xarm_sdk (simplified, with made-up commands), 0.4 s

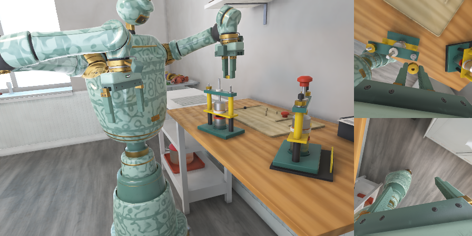R 327 -335 1080, 1 0 -100, 0 -100 0, 110. L 482 81 1138, 0 0 -100, 92 -40 0, 26. Base. Camera 811 -784 1241, -54 79 -28, 83 55 -7
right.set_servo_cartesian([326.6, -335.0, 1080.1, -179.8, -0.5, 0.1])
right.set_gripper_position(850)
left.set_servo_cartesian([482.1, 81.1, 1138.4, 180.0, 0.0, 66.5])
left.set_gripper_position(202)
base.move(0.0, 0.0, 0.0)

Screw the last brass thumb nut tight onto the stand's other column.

right.set_servo_cartesian([326.5, -334.7, 1080.4, -179.8, -0.5, 0.0])
left.set_servo_cartesian([481.9, 81.0, 1134.3, 179.9, 0.1, 66.4])
left.set_gripper_position(124)
base.move(0.0, -0.1, 0.0)
